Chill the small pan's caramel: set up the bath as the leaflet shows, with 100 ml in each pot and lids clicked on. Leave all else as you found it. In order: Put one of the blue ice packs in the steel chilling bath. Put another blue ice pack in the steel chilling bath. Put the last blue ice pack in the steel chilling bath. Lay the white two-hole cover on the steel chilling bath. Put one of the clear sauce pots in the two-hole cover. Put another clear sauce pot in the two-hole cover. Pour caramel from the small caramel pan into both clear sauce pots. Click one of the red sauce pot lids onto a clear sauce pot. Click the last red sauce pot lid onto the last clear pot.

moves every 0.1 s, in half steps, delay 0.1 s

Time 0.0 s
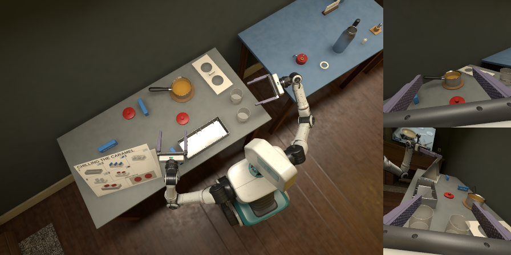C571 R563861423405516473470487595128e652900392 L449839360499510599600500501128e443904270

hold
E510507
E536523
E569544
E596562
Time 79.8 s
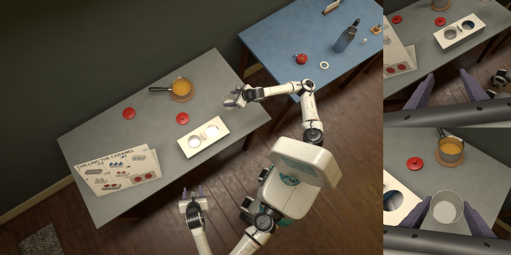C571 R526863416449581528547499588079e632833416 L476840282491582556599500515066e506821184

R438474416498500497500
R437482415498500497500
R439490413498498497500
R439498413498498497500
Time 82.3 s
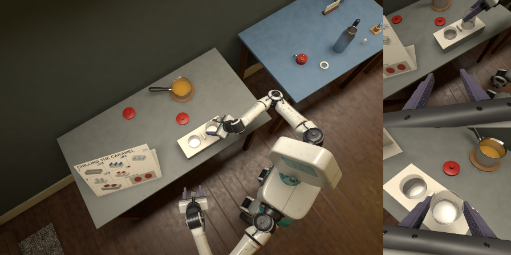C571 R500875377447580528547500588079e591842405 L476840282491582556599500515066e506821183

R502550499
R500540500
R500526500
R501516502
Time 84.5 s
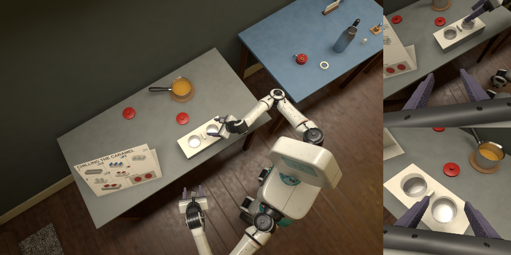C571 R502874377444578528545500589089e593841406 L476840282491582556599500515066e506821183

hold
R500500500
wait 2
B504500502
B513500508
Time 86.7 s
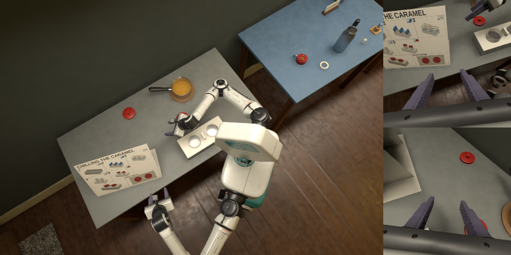C571 R435874375439578514523500597066e516841426 L432840277478582553593500538066e485821188

hold
R485502541500494500500
R469504582501488502497
R464504602499488503500
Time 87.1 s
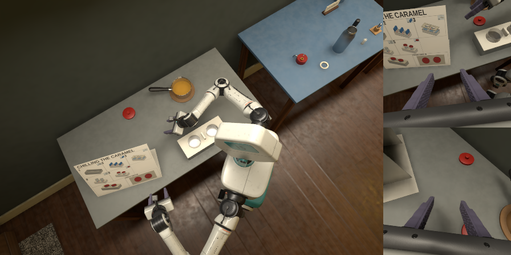C571 R432874381438578513520499598066e518841427 L432840277478582553593500538066e485821188

R466504601499488503500
R465502599501486502500
R465502597502486504500
R465504597500488504500
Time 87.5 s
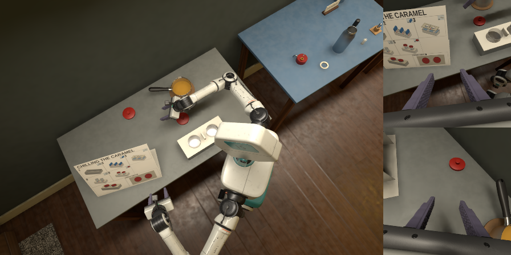C571 R424875403436577506509500600063e529839435 L432840277478582553593500538066e485821188

R465504599499488503500
R465504599501486502500
R465504597502486504500
R467502596502488504500
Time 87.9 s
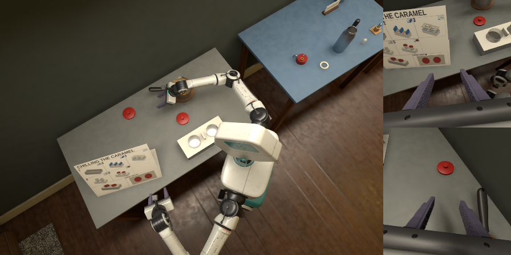C571 R417876424435576499499501600063e533838438 L432840277478582553593500538066e485821188

R467502596502488504500
R464502595502488504500
R468506589501488502500
R481504558503492501500
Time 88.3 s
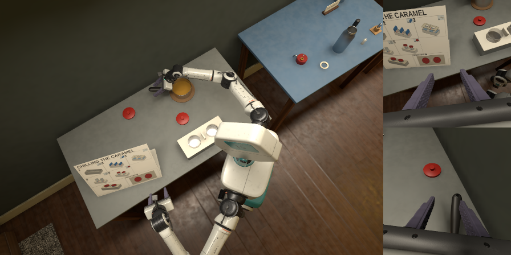C571 R409876445434574493490501599063e528837436 L432840277478582552593500538066e485821188

R493502520
hold
hold
hold
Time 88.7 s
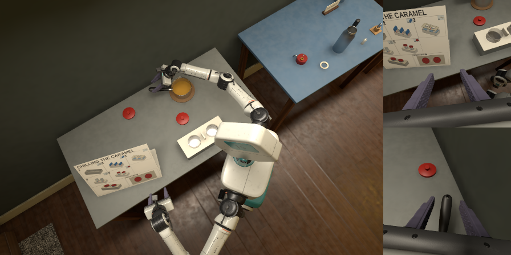C571 R407876450433574492487500599063e523835433 L432840277478582552593500538066e485821188

hold
hold
R503502501
hold
hold
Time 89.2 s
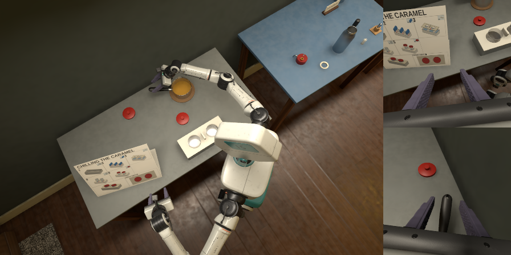C571 R407877450433574492488500599063e524836433 L432840277478582553593500538066e485821188

hold
R499524498
R497548499
R497558499497500499500
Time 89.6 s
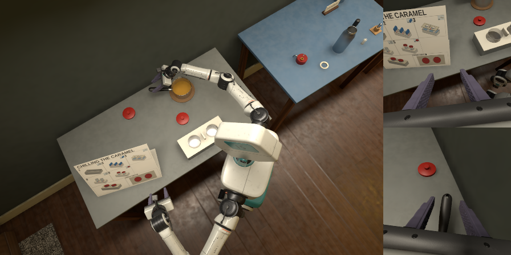C571 R408879450433574492488500599063e524836433 L432840277478582553593500538066e485821188

R498552501497500499460
R498536501500500500460
R499520498500500500460
hold
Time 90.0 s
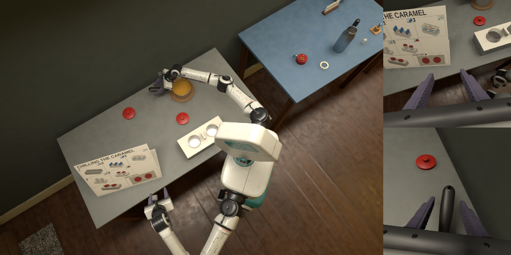C571 R407889450434575491488501599063e523841431 L432840277478582552593500538066e485821188

R500502500500500500460
R501500502500500500460
hold
hold
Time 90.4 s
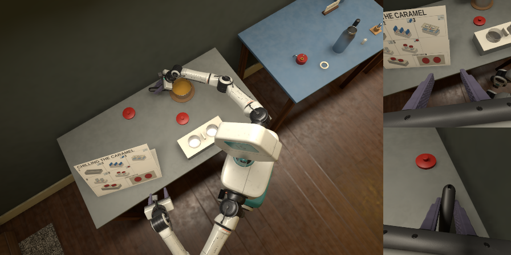C571 R407890450434575491488501599031e523841431 L432840277478582553593500538066e485821188

hold
R502500490500494500500
R504500479500486500500
R507500465500478500500
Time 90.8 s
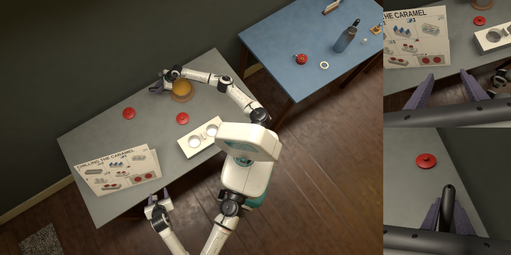C571 R407890449434574490486501599031e523841431 L432840277478582552593500538066e485821188

R510500457500472500500
R513500453500470500500
R516500454500470500500
R515500463500474500500
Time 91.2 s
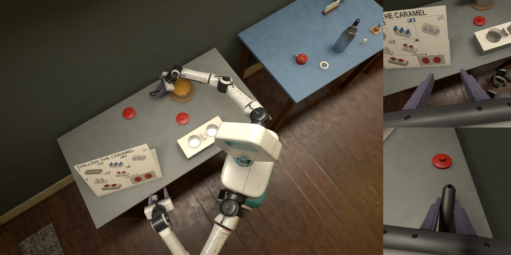C571 R409890441437575478468501595030e523842431 L432840277478582552593500538066e485821188

R512498476500482500500
R505500487500490500500
hold
hold
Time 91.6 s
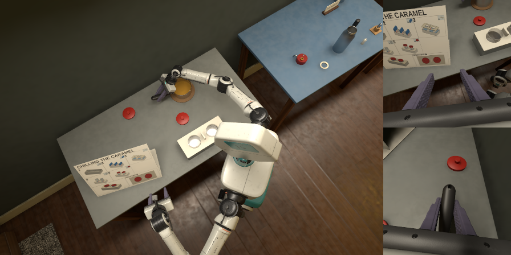C571 R412890435441575469455501589030e523842431 L432840277478582552593500538066e485821188

hold
hold
hold
R498498501
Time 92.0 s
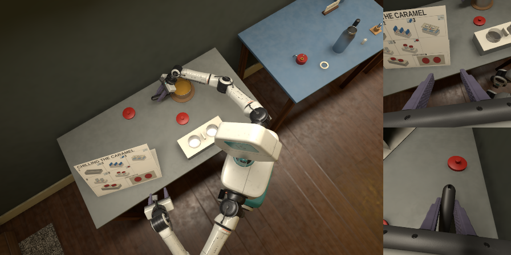C571 R412890435441575469455501589030e523842431 L432840277478582552593500538066e485821188

hold
hold
hold
R499498498500500500521
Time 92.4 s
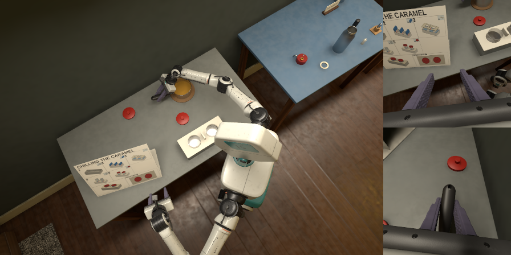C571 R412890435441574469455501589030e523842430 L432840277478582552593500538066e485821188

hold
hold
hold
hold
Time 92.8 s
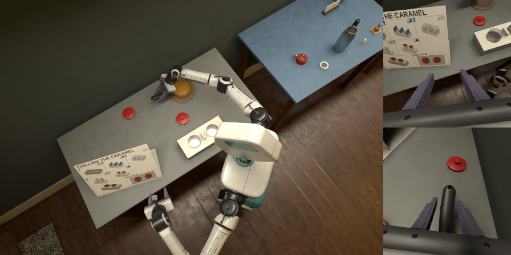C571 R411890434441574469455501589051e523842430 L432840277478582552593500538066e485821188

hold
R500482500 L509496501503502501500
R502450499 L525488498505504502500
R512430493501500502504 L529486497505504502500
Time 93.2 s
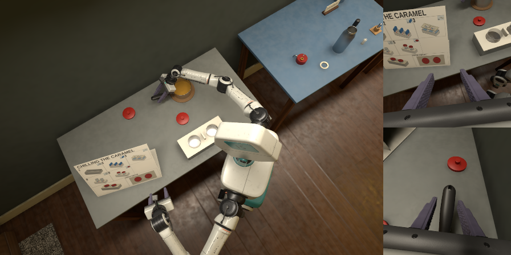C571 R411889435441574469455501589051e523841431 L432839277478582553593500537066e485820188

R529432481
R547444467498500501509
R563456454
R572460448498500501512
